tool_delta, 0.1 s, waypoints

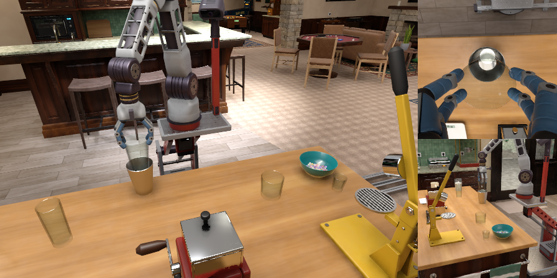R -271 448 820, -1 100 0, 96 1 28, 68, tips 19 -43 146, 18 41 146, -18 41 146, -18 -43 146. Base. Camera 673, -1 48 88, 100 2 0

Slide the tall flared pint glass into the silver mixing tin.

R500501540498500500485t500514498i500479496m500479496r500522497 B500501500
